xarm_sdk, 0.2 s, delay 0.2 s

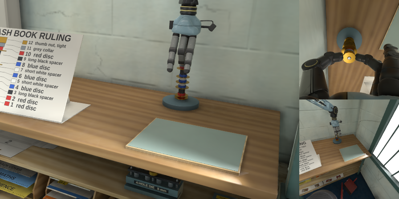R 853 -311 167, 1 0 -100, -92 -40 -1, 30, tips 0 -28 158, 30 107 171, 0 26 160, -30 100 174. Base. Camera -73 -927 385, 73 61 -32, 65 -76 5
arm.set_servo_cartesian([852.9, -310.7, 167.2, -179.7, -0.2, -66.4])
arm.set_gripper_position(168)
arm.move_thumb(0.0, -27.7, 157.5)
arm.move_index(30.3, 106.8, 170.6)
arm.move_middle(0.0, 25.8, 159.8)
arm.move_ring(-30.3, 100.3, 174.3)
base.move(0.0, 0.0, 0.0)

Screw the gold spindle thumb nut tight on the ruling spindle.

arm.set_servo_cartesian([853.4, -308.8, 167.0, -179.7, -0.1, -98.0])
arm.set_gripper_position(86)
arm.move_thumb(0.0, -24.3, 155.3)
arm.move_index(30.3, 100.8, 173.5)
arm.move_middle(0.0, 17.5, 157.0)
arm.move_ring(-30.3, 96.3, 175.2)
